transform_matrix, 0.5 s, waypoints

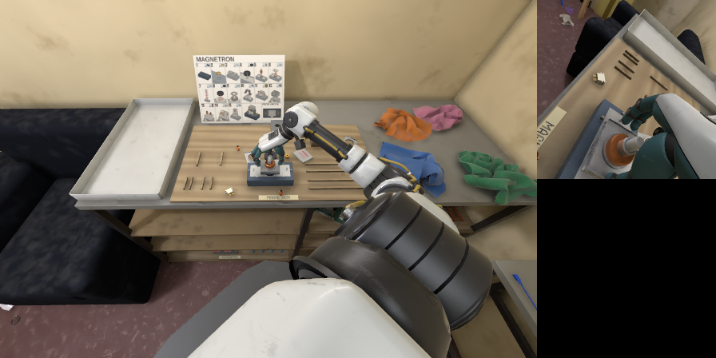R 430 -385 103, 0 1 -100, 65 76 1, 64, tips 15 7 124, 23 87 125, 6 87 125, -10 40 66, -22 40 59. Base. Head -41 53. Camera 47 -54 677, 45 -39 -80, -65 -76 0
matrix: -0.758 0.653 -0.005 0.430 0.653 0.758 0.011 -0.385 0.011 0.005 -1.000 0.103; gripper: 0.064; thumb: 0.015 0.007 0.124; index: 0.023 0.087 0.125; middle: 0.006 0.087 0.125; ring: -0.010 0.040 0.066; little: -0.022 0.040 0.059
base: 0.000 0.000 0.000
head: -0.710 0.926

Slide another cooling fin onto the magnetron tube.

matrix: -0.671 0.741 -0.002 0.442 0.741 0.671 0.009 -0.387 0.009 0.005 -1.000 0.203; little: -0.021 0.040 0.059
head: -0.709 0.926
